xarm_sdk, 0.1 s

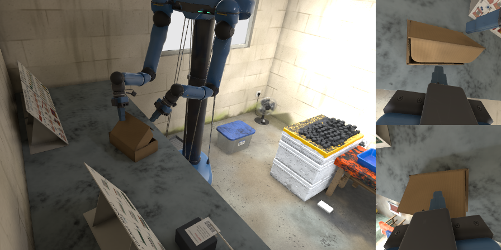R 616 -123 1018, 24 29 -93, -19 -92 -34, 0. L 515 12 1011, 39 -45 -80, -42 -86 28, 0. Base. Camera 1529 714 1739, -77 -36 -52, -46 88 8
right.set_servo_cartesian([615.9, -123.3, 1018.3, -160.0, -9.7, -15.2])
right.set_gripper_position(0)
left.set_servo_cartesian([515.4, 11.7, 1010.8, 160.6, -31.9, -15.3])
left.set_gripper_position(0)
base.move(0.0, 0.0, 0.0)

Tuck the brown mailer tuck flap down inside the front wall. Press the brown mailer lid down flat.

right.set_servo_cartesian([614.1, -121.2, 1019.9, -159.8, -10.1, -15.2])
left.set_servo_cartesian([513.7, 11.5, 1011.6, 160.3, -32.0, -15.3])
left.set_gripper_position(2)
base.move(-0.5, 0.1, 0.0)
